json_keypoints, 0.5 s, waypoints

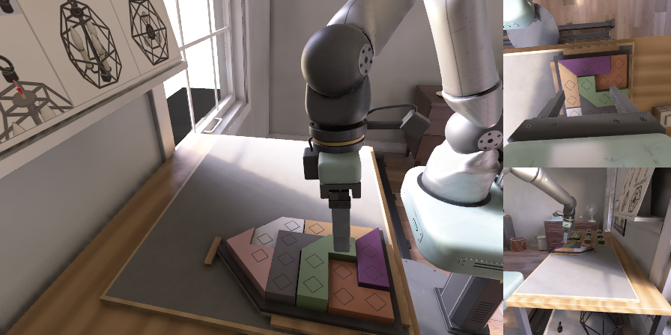R 349 379 96, -15 7 -99, 0 100 7, 86. Base. Camera 394 724 392, 21 -83 -53, -97 -23 -2
{"arm": {"points": [367.3, 370.6, 214.7, 349.2, 326.4, 92.5, 349.1, 432.6, 100.4]}, "base": [0.0, 0.0, 0.000]}

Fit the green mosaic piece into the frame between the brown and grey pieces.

{"arm": {"points": [298.2, 319.6, 287.5, 323.2, 287.2, 157.3, 319.8, 412.9, 190.3]}, "base": [0.1, -0.2, 0.000]}
